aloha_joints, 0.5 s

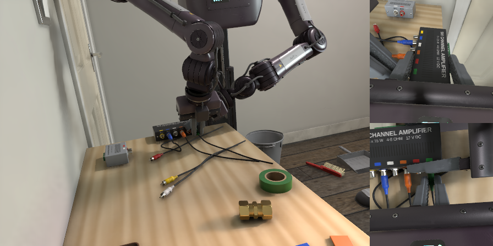R joints 87 33 -123 84 -72 22 138, 392 -222 26, -44 1 -90, 0 100 1, 9. L joints 25 13 -72 83 -27 -2 -159, 330 -241 36, 1 -93 -37, -100 -1 -1, 60. Torso joints 769. Camera 1155 -405 317, -93 18 -32, 23 97 -11
[0.437, 0.219, -1.253, 1.453, -0.464, -0.027, -2.773, 0.54, 1.523, 0.578, -2.144, 1.459, -1.261, 0.377, 2.412, 0.09, 0.769]

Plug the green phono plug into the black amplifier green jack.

[0.436, 0.227, -1.254, 1.479, -0.468, -0.073, -2.756, 0.68, 1.526, 0.593, -2.143, 1.478, -1.251, 0.357, 2.420, 0.21, 0.769]
